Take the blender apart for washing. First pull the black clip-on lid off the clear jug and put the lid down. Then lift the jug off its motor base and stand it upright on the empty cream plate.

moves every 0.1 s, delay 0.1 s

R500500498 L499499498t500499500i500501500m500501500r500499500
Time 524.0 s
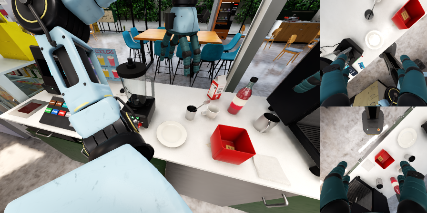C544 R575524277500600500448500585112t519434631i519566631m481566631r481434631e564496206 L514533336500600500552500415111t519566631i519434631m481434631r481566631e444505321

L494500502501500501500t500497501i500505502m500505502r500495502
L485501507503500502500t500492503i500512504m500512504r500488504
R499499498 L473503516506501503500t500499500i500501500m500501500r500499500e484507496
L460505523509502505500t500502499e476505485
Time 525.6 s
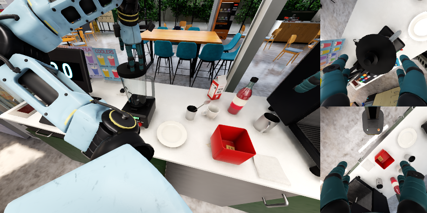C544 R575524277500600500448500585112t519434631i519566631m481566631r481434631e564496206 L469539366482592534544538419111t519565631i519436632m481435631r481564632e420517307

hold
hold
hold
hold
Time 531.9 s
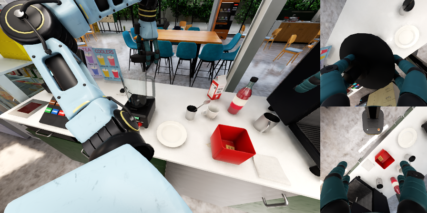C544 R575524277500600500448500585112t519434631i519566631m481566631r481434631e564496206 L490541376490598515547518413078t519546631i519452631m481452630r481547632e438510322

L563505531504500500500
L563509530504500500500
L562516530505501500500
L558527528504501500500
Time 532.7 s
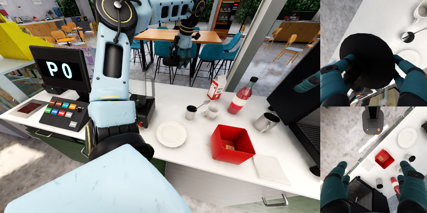C544 R575524277500600500448500585112t519434631i519566631m481566631r481434631e563496205 L524556395488597520546523414078t519547631i519452631m481452630r481547632e471508333

L512567505e508520514
L506569501e504520513
L502570499e502520512
L500571498e504521512
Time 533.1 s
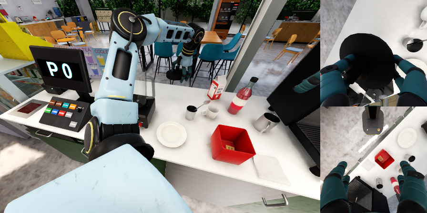C544 R575524277500600500448500585112t519434631i519566631m481566631r481434631e564495205 L529581397488597520546524415078t519547631i519452631m481452630r481547632e476516339

L499571498e506522512
L499571497e509523511
L499571497e513525511
L499570497e515527510
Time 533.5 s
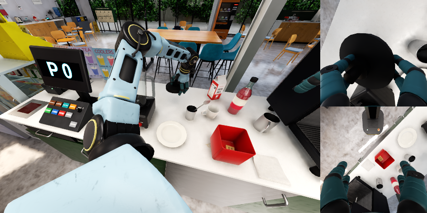C544 R575524277500600500448500585112t519434631i519566631m481566631r481434631e564495205 L529602397488597521546524415078t519547631i519452631m481452630r481547632e478522341

L499568497e517529509
L498560497e517527507
L499548498e515524505
L499535498e512518503
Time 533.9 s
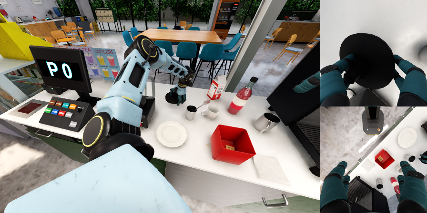C544 R575524277500600500448500585112t519434631i519566631m481566631r481434631e564495205 L529624397488597520546524415078t519547631i519452631m481452630r481547632e483530344

L499525498e510514502
L499516497e506511502
Le503508502
L499503498i501547491m501548490r501455490
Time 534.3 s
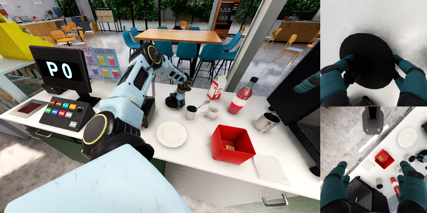C544 R575524277500600500448500585112t519434631i519566631m481566631r481434631e564495205 L529633397488597521546524415078t519547631i519452631m481452630r481547632e486535345

Li501547491m501549490r501455490
L499499498501500500500i501547491m501549490r501455490
Li501547491m501548490r501454490
Li501547491m501548490r501454490
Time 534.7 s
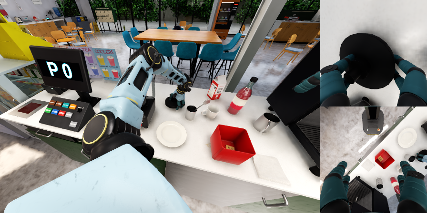C544 R575524277500600500448500585112t519434631i519566631m481566631r481434631e564495205 L529633397488597521546524415078t519547631i519452631m481452631r481547632e486536346

Li501547491m501548490r501454490
Lt499476498i501536496m501537495r501465495
Lt500492500i500512500m500513500r500488500
Lt500501500i500499500m500499500r500501500
Lt500503500i500497500m500497500r500503500
Lt500504500i500495500m500495500r500504500
Lt500511500i500489500m500488500r500512500
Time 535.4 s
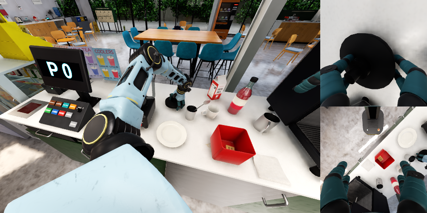C544 R575524277500600500448500585112t519434631i519566631m481566631r481434631e564495205 L529633397488597522546525415086t519551631i519448631m481449630r481551631e486536345

Lt499512500i500489500m500488500r500513499
Lt499506500i500494500m500494500r500513498
Li500499500r500511498
Lt500498500i500502500m500502500
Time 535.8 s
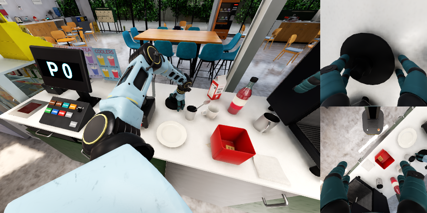C544 R575524277500600500448500585112t519434631i519566631m481566631r481434631e564496205 L529633397489597521546524415105t518560631i519439631m481439630r481564631e486536346

L500498499
L500489498r500502499
L500477498500500500500r500500499
L500459498499500499500r500495500
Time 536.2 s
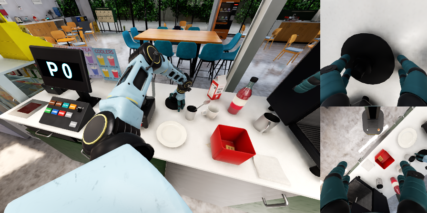C544 R575524277500600500448500585112t519434631i519566631m481566631r481434631e564495205 L529630397489597521546524415102t518559631i519441631m481441630r481567630e485534345

L499445499498500499500r500492501
L498436499497500499500
L498431499497500499500m500500501
L499430498497500499500
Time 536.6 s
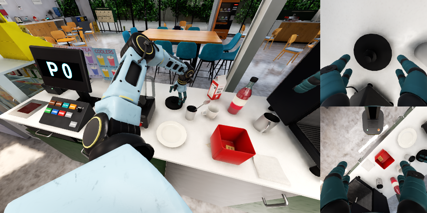C544 R575524277500600500448500585112t519434631i519566631m481566631r481434631e564495205 L529614397490598519546522414102t518559631i519441631m481441630r481561631e480528344

L500429498497500499500
L500429498
L499428498497499499500
L499428498497499499500
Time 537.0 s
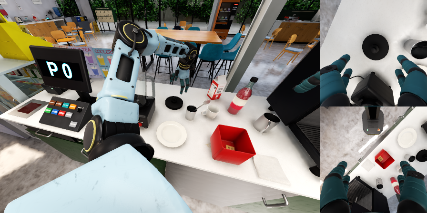C544 R575524277500600500448500585112t519434631i519566631m481566631r481434631e564496205 L529591397492598517546519413102t518559631i519441631m481441631r481560631e475521341

L498428498497500499500
L495429496497500499500
L490430494497500499500
L481434489496500499500
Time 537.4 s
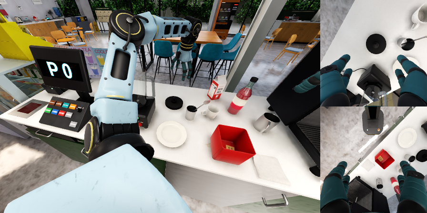C544 R575524277500600500448500585112t519434631i519566631m481566631r481434631e564496205 L528566397494599513547514413102t518559631i519441631m481441631r481560631e474514337

L471439485496500499500
L459449480496500499500
L449460476496500499500
L441473473496499499500
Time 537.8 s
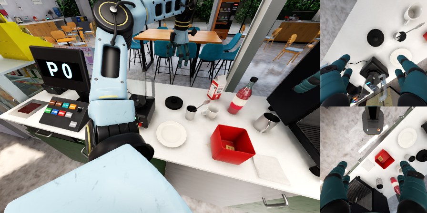C544 R575524277500600500448500585112t519434631i519566631m481566631r481434631e563496205 L519549392496599509547510412102t518559631i519441631m481441631r481560631e469511335

L438484470496499499500
L437494469496500500500e441510484
L437500469496500500500e445504475
L437504469496500500500e450496464
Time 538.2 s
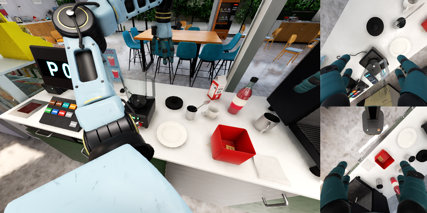C544 R575524277500600500448500585112t519434631i519566631m481566631r481434631e564496205 L499544384498600506547506412102t518559631i519441631m481441631r481560631e449512331

L437505468496500500500e453496459
L437505468496500499500e456501460
L439504470496499499500
L449504476496499500500
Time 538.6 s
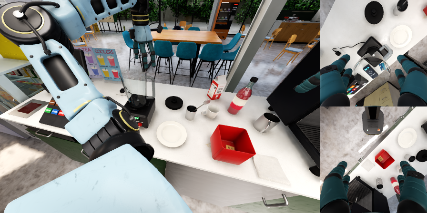C544 R575524277500600500448500585112t519434631i519566631m481566631r481434631e564496206 L477546373500600503547502412102t518559631i519441631m481441631r481560631e429513316

L461503482
L477502489498500501500
hold
hold
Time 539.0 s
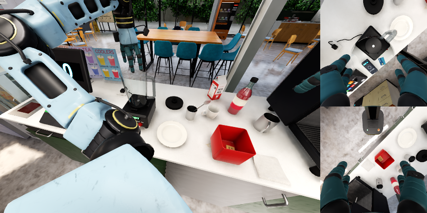C544 R575524277500600500448500585112t519434631i519566631m481566631r481434631e565496206 L468547369500600501547500412102t518559631i519441631m481441631r481560631e424515310

hold
hold
hold
Lt500502500i500498500m500498499r500501500
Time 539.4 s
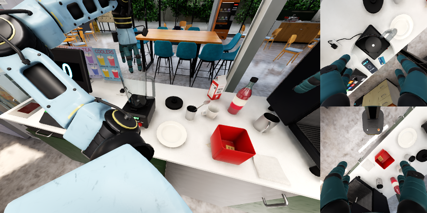C544 R575524277500600500448500585112t519434631i519566631m481566631r481434631e564496206 L467547369500600500547500412102t518559631i519441631m481441631r481560631e423515310

L499499498t500511497i500488497m500489496r500511497
Lt500524491i500476491m500476490r500523491
R500500498 Lt500527486i500470484m500470484r500530484
Lt500524485i500475484m500475484r500525484
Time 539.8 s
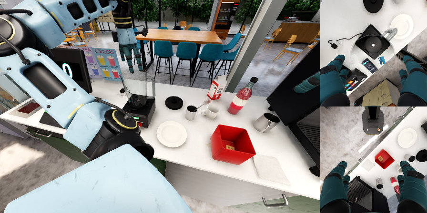C544 R575524277500600500448500585112t519434631i519566631m481566631r481434631e564496205 L467547369500600500547500412111t518576626i519426626m481426626r481574626e423515310

hold
hold
hold
Lm500495496
L500505498t500494504i500506504m500506504r500494504
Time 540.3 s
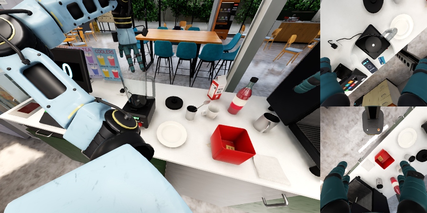C544 R575524277500600500448500585112t519434631i519566631m481566631r481434631e564496205 L467547369500600500547500412111t518595613i519408615m481411617r481591615e423515310

L500514499m500506504
L500522499i500506504m500506504
L500525500t500495503i500506503m500505502r500494503
L500524499t500494503i500506503m500504502r500495503
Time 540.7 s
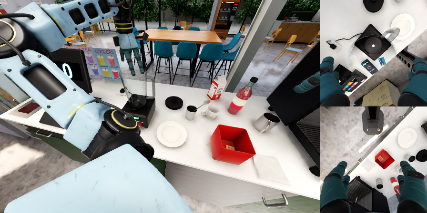C544 R575524277500600500448500585112t519434631i519566631m481566631r481434631e564496206 L467552369500600500548500412111t518588618i519414619m481415620r481586619e422516310

L500522499t500494503i500505503m500505503r500495503
L500516498t500495504i500506504m500506504r500495504
L500509498t500494504i500506504r500495503
Lm500505503r500494504
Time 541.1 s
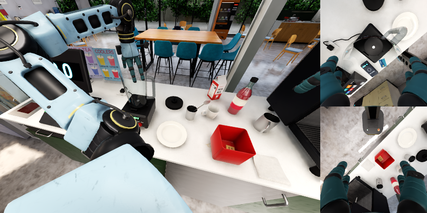C544 R575524277500600500448500585112t519434631i519566631m481566631r481434631e564496205 L467559369500600500547500412111t518580623i519422623m481422624r481579623e421518310

Lt500493504i500505503m500505503r500494504
Li500504503m500504503r500495503
Lt500496503i500504503m500504503r500495503
Lt500496502i500504502m500499499r500495503
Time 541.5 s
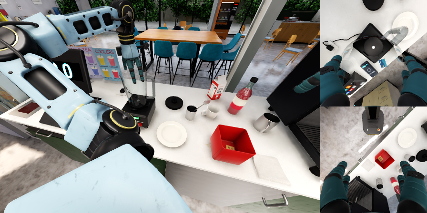C544 R575524277500600500448500585112t519434631i519566631m481566631r481434631e564496205 L467560369500600500547500412111t518573627i519426626m481425626r481574627e421518310

Lt500496503i500499500m500499499r500495503
Lt500499500i500501501m500502501r500499500
Lt500490504i500519507m500519508r500483506
Lt500478506i500540509m500538510r500464507
Lt500468506i500553506m500551507r500450505
Lr500450505
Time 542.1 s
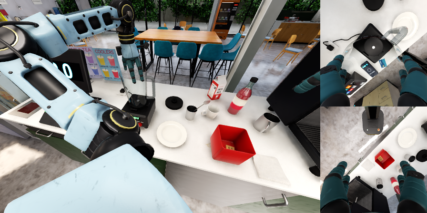C544 R575524277500600500448500585112t519434631i519566631m481566631r481434631e564496206 L467559369500600500547501412111t519568629i519429628m481429628r481568629e421518310

hold
L499500498
L499492498
L501483497
L509472492
L519468484
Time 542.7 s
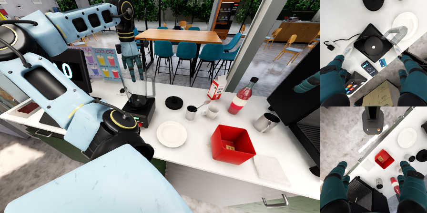C544 R575524277500600499448501585112t519434631i519566631m481566631r481434631e564496205 L468555368500600500547500412111t519567629i519429628m481429628r481568629e422517309

L532474475e510487502
L543484468e511488503
L549493464e512488504
L551498462e514489506
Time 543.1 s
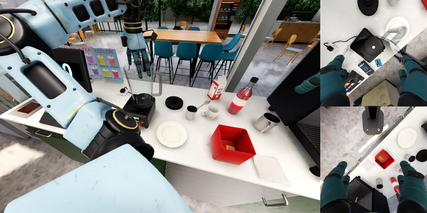C544 R575524277500600500448500585112t519434631i519566631m481566631r481434631e564496205 L478550362499600501548501412111t519567629i519429628m481429628r481568629e424514310

L552500462e516488508
L552501461e519487509
L552503461
L552506461e522493519
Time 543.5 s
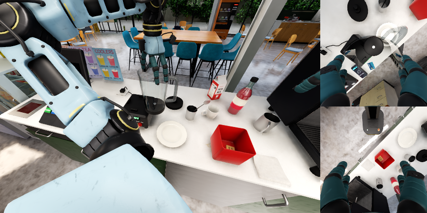C544 R575524277500600500448500585112t519434631i519566631m481566631r481434631e564496205 L495550350498600501548501412111t519567629i519430628m481429628r481568629e429509312

L549515463e523496521
L545525467e523496519
L535538473e520498515
L526547479e516501514
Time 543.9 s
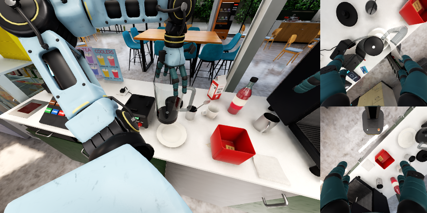C544 R575524277500600500448500585112t519434631i519566631m481566631r481434631e564496205 L512558338498600501548502412111t519567629i519430628m481429628r481568629e439506319

L515551486e511504514
L507550491e507506513
L502541495e504507510
L500530496i501551505m501547506e503506508
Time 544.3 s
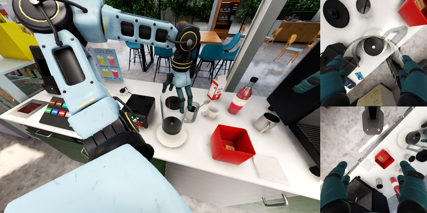C544 R575524277500600500448500585112t519434631i519566631m481566631r481434631e564496205 L516573335499600500548501412111t519567629i519430628m481429628r481568629e442507322

L500517497e501504505
Le501502503
hold
hold
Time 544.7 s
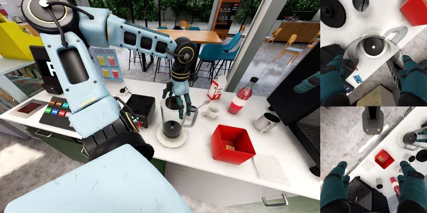C544 R575524277500600500448500585112t519434631i519566631m481566631r481434631e564496205 L516579335499600500548500412111t519567629i519430628m481429628r481568629e443508324

L500498498500500499500
hold
L500502498
L500510498
L500516498
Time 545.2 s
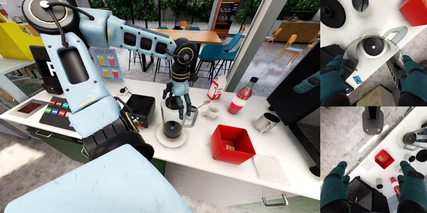C544 R575524277500600500448500585112t519434631i519566631m481566631r481434631e564496205 L517580335500600500548500412111t519567629i519430628m481429628r481568629e443508324

L500517497
L500514498
L499511498
L499508498t499470505i501552505m501546506r501452504
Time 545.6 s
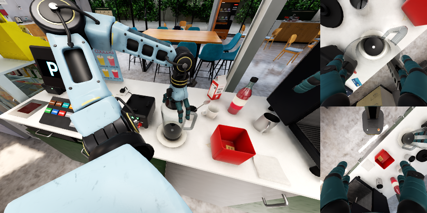C544 R575524277500600500448500585112t519434631i519566631m481566631r481434631e564496205 L517587335500600500548500412111t519567629i519430628m481429628r481568629e444510326

hold
hold
Lt499470506i501552505m501546506r501452504
Li501552505m501546506r501452504
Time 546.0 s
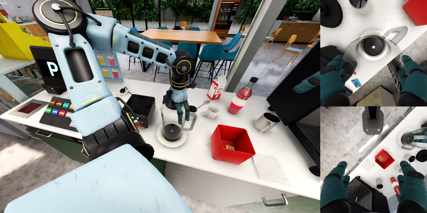C544 R575524277500600500448500585112t519434631i519566631m481566631r481434631e564496206 L517588335500600500548500412111t519567629i519429628m481429628r481568629e444510327

Li501552505m501546506r501452504
L499501498t499477505i501539507m501535507r501464506
Lt500493503i500513505m500511504r500488504
L499500498t500501500i500499499m500499499r500501500
L499499498t500503500i500497498m500497498r500503499
Lt500504499i500496497m500496497r500504498
L499497498t500517489i500482488m500482488r500516489
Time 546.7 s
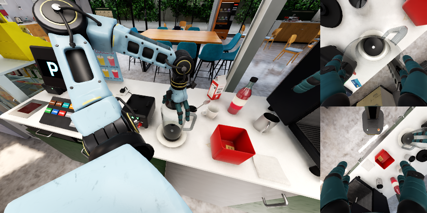C544 R575524277500600500448500585112t519434631i519566631m481566631r481434631e564496206 L517588335500600500548500412111t519571628i519426626m481426626r481571628e444510326

L499495498t500521485i500479485m500481488r500518488
L500487498t500513491i500487492m500489493r500512492
L500477499t500502498i500499499m500501500e498495493
L500463499t499500500i500503502r500501499
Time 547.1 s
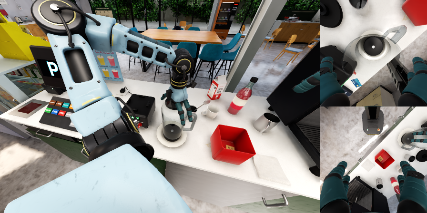C544 R575524277500600500448500585112t519434631i519566631m481566631r481434631e564496206 L517586335500600500548500412111t519586619i519411617m481410616r481585619e444510326

L500451499
L499444498t500501499
L499443498
L499451498m500498499r500501499
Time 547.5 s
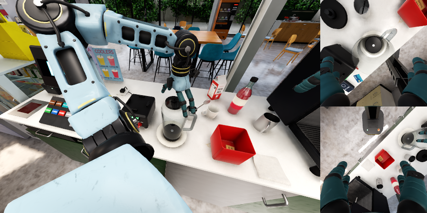C544 R575524277500600500448500585112t519434631i519566631m481566631r481434631e564496206 L517570335501600500548500412111t518585619i519413618m481416620r481585619e441507322

L500463498
L500478498
L500489498t500502499
hold
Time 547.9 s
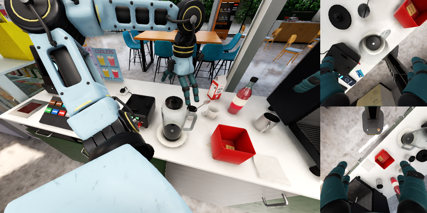C544 R575524277500600500448500585112t519434631i519566631m481566631r481434631e564496206 L517559335500600500547500412111t519584620i519413618m481414619r481584620e441506320

hold
Lr500502499
hold
hold
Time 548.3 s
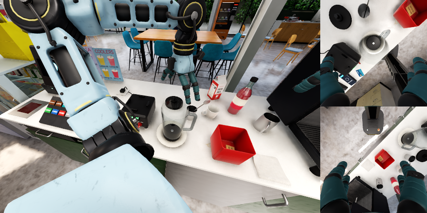C544 R575524277500600500448500585112t519434631i519566631m481566631r481434631e564496206 L517558335500600500548500412111t519586619i519413618m481414619r481585619e442505320

hold
hold
hold
hold
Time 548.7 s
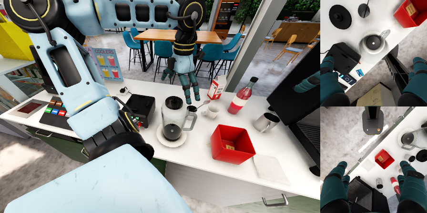C544 R575524277500600500448500585112t519434631i519566631m481566631r481434631e564496206 L517558335500600500548500412111t519586619i519413618m481414619r481586619e442505320

hold
hold
hold
hold
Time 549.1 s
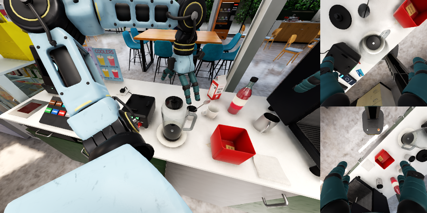C544 R575524277500600500448500585112t519434631i519566631m481566631r481434631e564496206 L517558335500600500548500412111t519586619i519413618m481414619r481586619e442505320

done
